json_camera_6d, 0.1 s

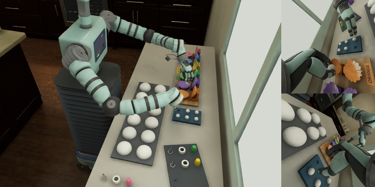R 190 64 1217, 26 66 70, 4 -73 68, 48, tips 13 9 105, 17 69 105, 3 70 105. L 276 -89 1309, 12 76 64, -53 -49 69, 16, tips 13 -24 104, 18 -53 105, 3 -52 105. Base. Camera 1811, -1 -75 -66
{"right": {"position": [0.190, 0.064, 1.217], "rotation": [-0.966, 0.144, 0.215, 0.042, -0.734, 0.678], "gripper": 0.048, "thumb": [0.013, 0.009, 0.105], "index": [0.017, 0.069, 0.105], "middle": [0.003, 0.070, 0.105]}, "left": {"position": [0.276, -0.089, 1.309], "rotation": [-0.839, 0.420, -0.346, -0.531, -0.495, 0.688], "gripper": 0.016, "thumb": [0.013, -0.024, 0.104], "index": [0.018, -0.053, 0.105], "middle": [0.003, -0.052, 0.105]}, "base": [0.000, 0.000, 0.000]}

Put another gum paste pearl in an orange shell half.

{"right": {"position": [0.207, 0.087, 1.224], "rotation": [-0.984, 0.017, 0.175, 0.119, -0.667, 0.735], "gripper": 0.048, "thumb": [0.013, 0.009, 0.105], "index": [0.017, 0.070, 0.105], "middle": [0.003, 0.070, 0.105]}, "left": {"position": [0.284, -0.104, 1.317], "rotation": [-0.839, 0.420, -0.347, -0.532, -0.497, 0.686], "gripper": 0.001, "thumb": [0.013, -0.027, 0.104], "index": [0.018, -0.052, 0.104], "middle": [0.003, -0.051, 0.105]}, "base": [0.000, 0.000, 0.000]}
